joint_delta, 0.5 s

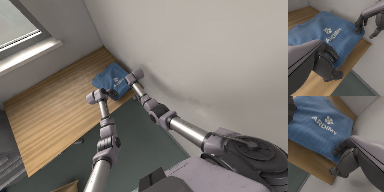R joints 36 -14 50 -9 -59 -9, 639 -125 96, -15 -8 -99, 95 27 -16, 41, tips 15 19 124, 23 74 125, 5 75 125, -13 75 122, -34 75 109. L joints 30 -11 61 18 -72 4, 579 60 99, -35 -44 -83, -94 19 29, 41, tips 15 -19 124, 23 -75 125, 5 -74 125, -13 -77 122, -34 -75 110. Torso joints 568. Base. Camera 211 -24 875, 33 -16 -93, -43 -90 0

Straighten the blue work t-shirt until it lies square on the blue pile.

R526500468496471507501t500500500i500501500m500500500r500499500l500500500 L516500480501475517499t500501500i500500500m500500500r500504500l500500500
